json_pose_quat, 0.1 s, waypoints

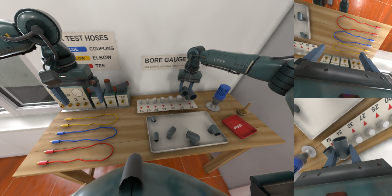R 559 -282 129, 0 0 -100, 34 94 0, 37. L 391 187 247, 0 0 -100, 0 100 0, 110. Base. Camera 113 -9 481, 75 -8 -66, -11 -99 0
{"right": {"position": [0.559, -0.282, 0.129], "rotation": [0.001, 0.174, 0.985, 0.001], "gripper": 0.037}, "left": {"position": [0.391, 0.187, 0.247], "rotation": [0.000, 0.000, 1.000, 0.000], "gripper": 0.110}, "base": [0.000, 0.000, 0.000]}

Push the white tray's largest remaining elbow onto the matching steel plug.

{"right": {"position": [0.574, -0.281, 0.116], "rotation": [0.005, 0.066, 0.998, 0.001], "gripper": 0.024}, "left": {"position": [0.391, 0.186, 0.247]}}
